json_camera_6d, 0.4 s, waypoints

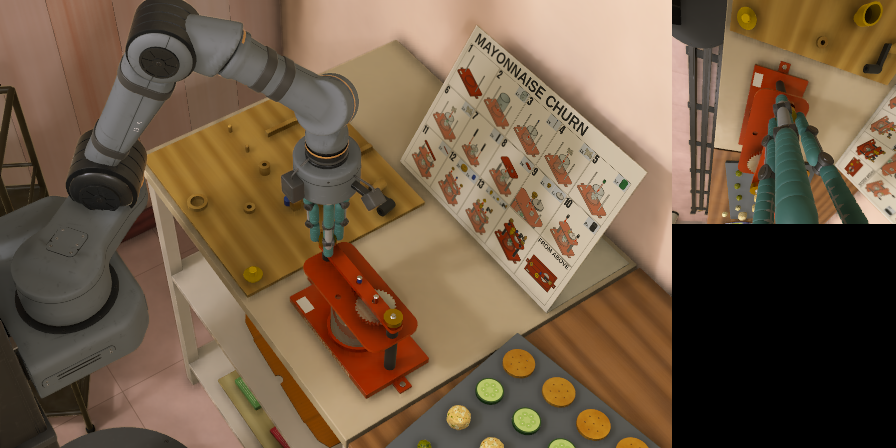R -14 23 1655, 0 63 77, -7 -77 63, 27. Base. Camera 2265, 0 -64 -77
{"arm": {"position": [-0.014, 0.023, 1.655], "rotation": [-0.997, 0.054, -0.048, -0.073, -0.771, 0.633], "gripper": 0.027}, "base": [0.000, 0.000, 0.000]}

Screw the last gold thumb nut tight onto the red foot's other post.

{"arm": {"position": [-0.014, 0.022, 1.655], "rotation": [-0.997, 0.057, -0.051, -0.076, -0.771, 0.633], "gripper": 0.042}, "base": [0.000, 0.000, 0.000]}
